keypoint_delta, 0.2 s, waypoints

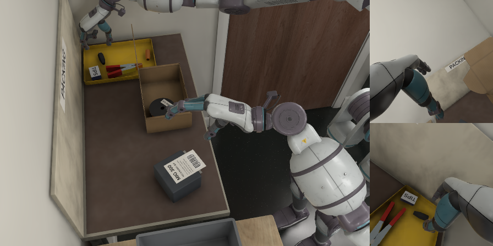R -364 994 1155, 0 100 0, -96 0 -28, 45, tips 21 13 153, 22 102 155, 8 54 93. L 14 779 584, -71 71 6, 70 71 -7, 119, tips 22 14 152, 30 -130 154, 6 -130 154. Base. Camera 1888, 0 80 60, 100 0 0

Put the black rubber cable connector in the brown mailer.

R500514501496500499504500501t500501500i500500500m500500500 L499500500503500501501502499 B500500500
